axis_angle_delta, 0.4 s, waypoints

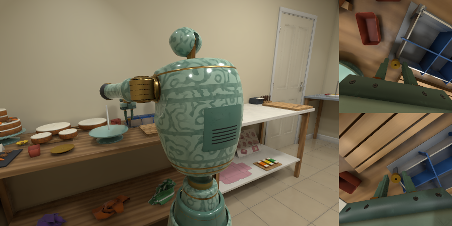R 618 -68 921, -1 1 -100, 34 94 1, 36. L 619 216 923, 0 0 -100, 18 -98 0, 36. Base. Camera -572 416 1222, 89 -40 -22, -42 -91 -3

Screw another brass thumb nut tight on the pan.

right position: 0.1 -0.2 0.0; rotation: 0.00 -0.02 1.00 53.4
left position: 0.0 -0.1 0.0; rotation: 0.00 0.00 1.00 53.1
